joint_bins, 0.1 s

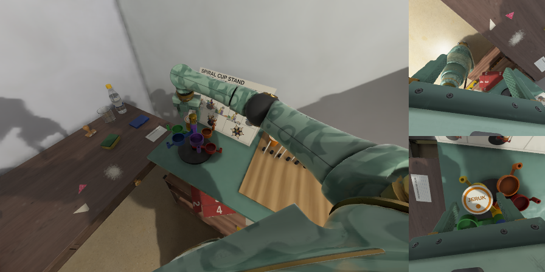R joints 78 13 -68 58 96 -115 -66, 615 -144 158, 12 -9 -99, -60 -80 0, 74. L joints 112 78 -83 117 -130 140 -130, 361 387 346, 0 0 -100, 89 -45 0, 110. Torso joints 384. Base. Camera 124 -28 578, 62 -24 -75, -36 -93 0

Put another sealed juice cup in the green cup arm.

135 134 129 138 142 114 143 170 128 128 128 128 128 128 128 255 128 128 128 128
